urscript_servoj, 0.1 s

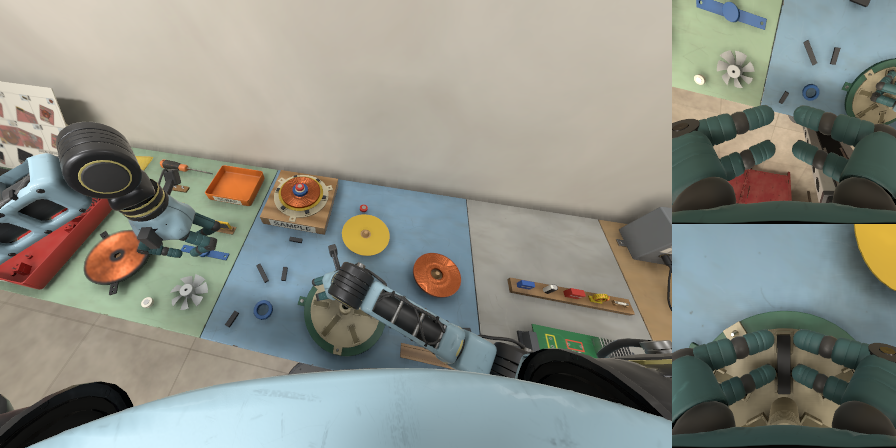R joints 3 17 -55 112 -2 -83 133, 352 -20 24, 36 9 -93, 25 -97 0, 14, tips 19 -15 109, 19 15 109, -19 15 109, -19 -16 109. L joints 49 71 -47 133 84 -101 146, 357 257 251, 0 0 -100, 0 -100 0, 14, tips 19 15 109, 19 -15 109, -19 -15 109, -19 15 109. Torso joints 786. Base. Head -4 57. Camera 122 -3 672, 54 -4 -84, -6 -100 0
servoj([0.0609, 0.3046, -0.9563, 1.9553, -0.0349, -1.4515, 2.3210]) # right
rq_move(222) # right
set_thumb([0.019, -0.015, 0.109]) # right
set_index([0.019, 0.015, 0.109]) # right
set_middle([-0.019, 0.015, 0.109]) # right
set_ring([-0.019, -0.016, 0.109]) # right
servoj([0.8619, 1.2410, -0.8232, 2.3147, 1.4578, -1.7618, 2.5519]) # left
rq_move(222) # left
set_thumb([0.019, 0.015, 0.109]) # left
set_index([0.019, -0.015, 0.109]) # left
set_middle([-0.019, -0.015, 0.109]) # left
set_ring([-0.019, 0.015, 0.109]) # left
set_torso([0.786])
set_base([0.000, 0.000, 0.0000])
set_head([-0.0641, 0.9945])

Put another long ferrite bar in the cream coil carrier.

servoj([0.0661, 0.3059, -0.9518, 1.9875, -0.0249, -1.4844, 2.3075]) # right
set_thumb([0.019, -0.015, 0.108]) # right
set_index([0.019, 0.016, 0.109]) # right
set_middle([-0.019, 0.016, 0.109]) # right
rq_move(221) # left
set_index([0.019, -0.016, 0.109]) # left
set_middle([-0.019, -0.016, 0.109]) # left
set_ring([-0.019, 0.016, 0.109]) # left
set_base([0.000, 0.000, -0.0001])
set_head([-0.0614, 0.9958])
